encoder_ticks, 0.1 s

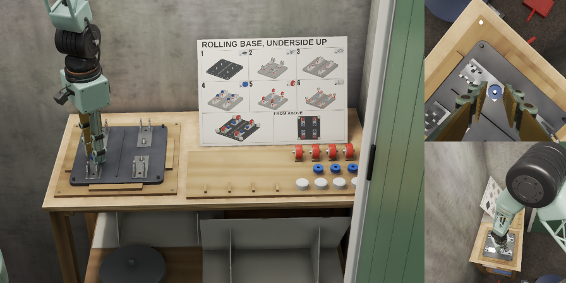R joints 23 40 128 0 12 -146, 577 -229 54, 0 0 -100, 83 56 0, 35. Torso joints 145. Base. Camera -916 -568 1145, 81 1 -58, 0 -100 -2
2306,2502,3504,2045,2189,384,35,145,0,0,2048

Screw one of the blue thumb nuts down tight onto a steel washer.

2307,2501,3506,2050,2185,380,35,145,0,0,2048
